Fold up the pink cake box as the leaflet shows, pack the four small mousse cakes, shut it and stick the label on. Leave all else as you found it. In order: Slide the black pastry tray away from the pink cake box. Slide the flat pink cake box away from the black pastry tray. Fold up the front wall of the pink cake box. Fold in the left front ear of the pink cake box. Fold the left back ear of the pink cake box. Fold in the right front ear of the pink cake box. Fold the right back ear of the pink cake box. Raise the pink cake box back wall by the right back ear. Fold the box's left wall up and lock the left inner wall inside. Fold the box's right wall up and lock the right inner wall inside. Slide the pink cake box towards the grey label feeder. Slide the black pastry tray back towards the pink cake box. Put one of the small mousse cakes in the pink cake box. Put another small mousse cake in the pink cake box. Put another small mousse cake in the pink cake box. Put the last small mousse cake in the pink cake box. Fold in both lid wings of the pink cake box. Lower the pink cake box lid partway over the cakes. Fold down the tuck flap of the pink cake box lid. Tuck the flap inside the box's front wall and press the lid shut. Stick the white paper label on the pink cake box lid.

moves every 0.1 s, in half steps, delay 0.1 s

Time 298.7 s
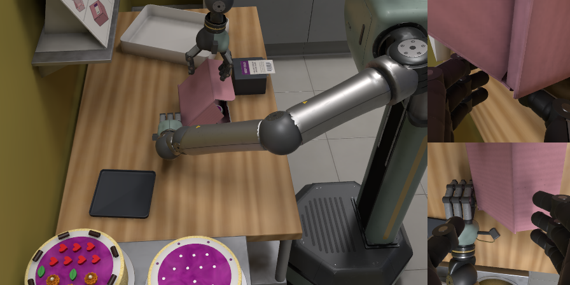C546 R490733541487599499599513508072t500453645i523543647m500543647r477543646e533639606 L460781533495553585504585447020t500520645i523482646m500482646r477482647e532704449

R515552503502500474500e480534473
R515552503503500475500
R512542501501498481500
R509536501501498486500
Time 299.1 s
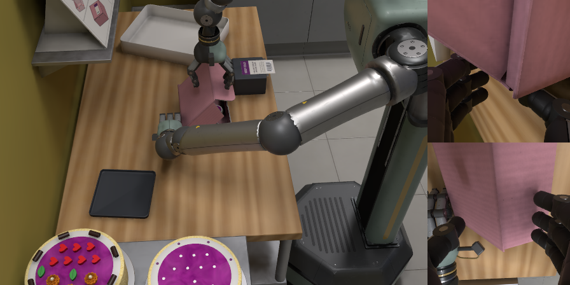C546 R493744542505600501600495508072t500454645i523544647m500544647r477544647e529645601 L459782533495553585504585447020t500520645i523482646m500482646r477482647e532704449

R506528502
R506526502
R508524503500500503500
R508524503499500504500
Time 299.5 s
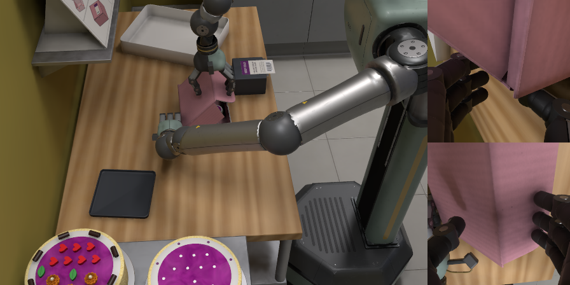C546 R494750542510600501599490509073t500454645i523544647m500544647r477544646e527650600 L459781533495553585504585447020t500520645i523482646m500482646r477482647e532704449

R503524502499500509500
R499522502499500514500
R496522502499500514500
R494522501499502512500
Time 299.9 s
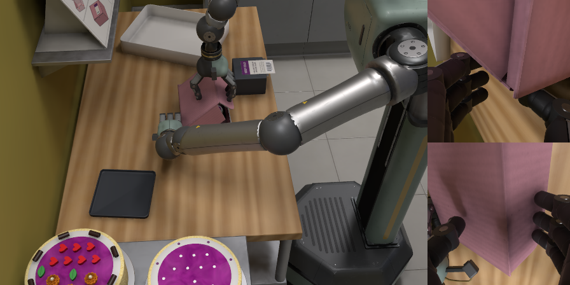C546 R494755542502600500600498509073t500454645i523544647m500545647r477545646e526652601 L459781533495553585504585447020t500520645i523482646m500482646r477482647e532704449

R492522501499500509500
R490522500499500509500
R492522501499500512500
R497522500498500513500 Li500500501
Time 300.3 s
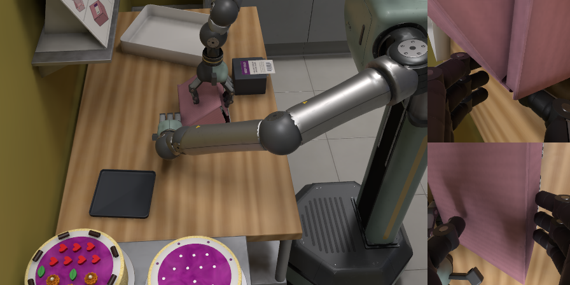C546 R492760542496600500600504508074t500454645i523545646m500545647r477545646e525654602 L459781533495553585504585447020t500520645i523482646m500482646r477482647e532704449

R504522501498500516500
R510522503498500520500r500498501
R513520502498500523500m500498500
R513516502498500520500i500498501r500497501
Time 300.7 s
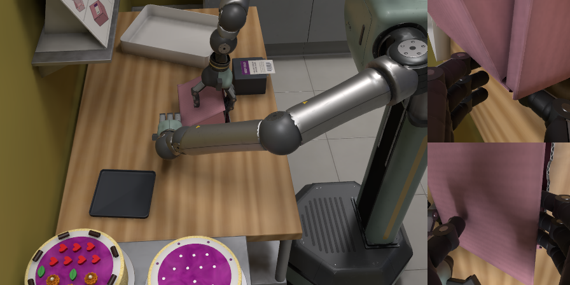C546 R493765542483599499598517508074t500454645i523545646m500546647r477546647e524656603 L459781533495553585504585447020t500520645i523481647m500482646r477482647e532704449

R509510501498500513500i500498500r500497500
Rr500499500
Rt500504500i500498500m500498500 Li500500499
Rt500506500i500498500m500497500r500498500
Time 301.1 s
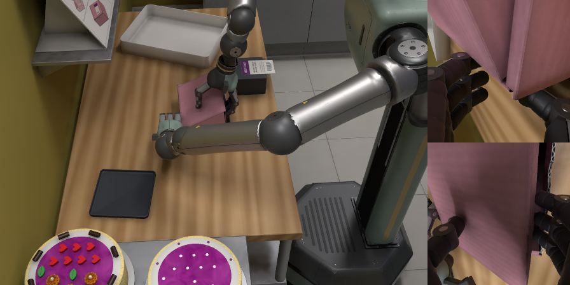C546 R494767542476597498597525508074t500454645i523545647m500545647r477545647e524657604 L459781533495553585504585447020t500520645i523481647m500482646r477482647e532704449

R503500502500500497500
R506504502502500487500i500497500r500497500
R509510501503500475500e495512486
R510514503503500468500t500504500i500498500m500498500r500498500e493518483
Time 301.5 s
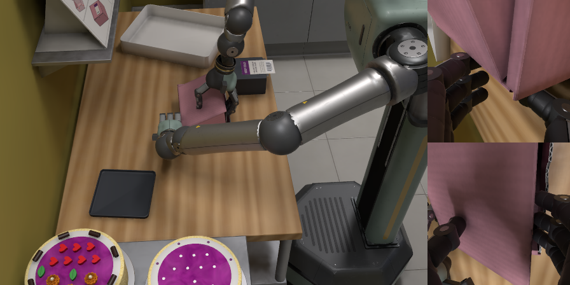C546 R494767542482598498598518508072t500455645i523544647m500544647r477545647e524657604 L460781533495553585504585447020t500520645i523482646m500482646r477482647e532704449

R508516503503500465500t500503500i500499500r500499500e492524480
R503520502503500468500t500502500m500499500
R502520501501500471500t500504500i500498500m500498500 Li500500501
R502516501501500478500t500507500i500495500m500495500r500496500
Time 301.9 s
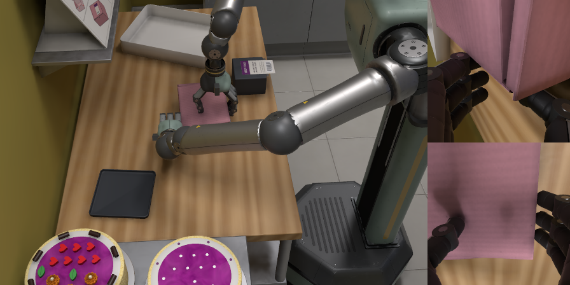C546 R495770542503600500600497508075t500454645i523545647m500546647r477546647e523660600 L460781533495553585504585447020t500520645i523482646m500482646r477482647e532704449

Rt500501500i500499500m500499500r500499500
Rt500499500i500501500m500501500
hold
hold
